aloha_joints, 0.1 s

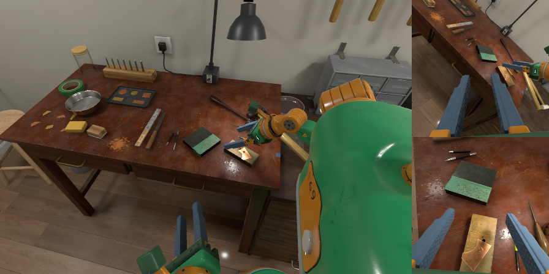R joints -38 0 43 135 -147 58 -11, 271 -367 81, 67 -26 -70, -35 -94 2, 80. L joints 14 47 -31 137 -111 49 22, 318 -14 212, 30 -85 -42, -64 -51 58, 32. Torso joints 796. Camera 234 168 644, 17 -67 -73, -97 -23 -2
[0.247, 0.815, -0.543, 2.388, -1.940, 0.856, 0.392, 0.40, -0.671, 0.007, 0.750, 2.356, -2.570, 1.015, -0.186, 1.00, 0.796]

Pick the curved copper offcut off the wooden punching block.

[0.247, 0.815, -0.543, 2.387, -1.940, 0.856, 0.392, 0.40, -0.832, -0.160, 0.765, 2.411, -2.528, 0.877, -0.236, 1.00, 0.796]
